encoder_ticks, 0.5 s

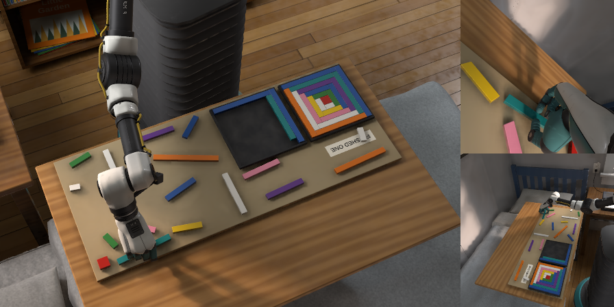R joints 43 28 49 31 -57 -17, 605 -499 15, 0 0 -100, 100 -7 0, 4, tips 18 32 107, 18 59 108, 7 44 70, -10 40 62, -21 40 56. Torso joints 347. Base. Camera 1207 -726 1563, -40 32 -86, 56 83 4
2533,2372,2606,2402,1397,1857,4,18,32,107,18,59,108,7,44,70,-10,40,62,-21,40,56,347,0,0,2048

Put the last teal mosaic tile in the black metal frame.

2521,2377,2645,2400,1373,1876,0,18,38,103,19,52,105,7,44,65,-10,41,58,-21,41,53,347,0,0,2048
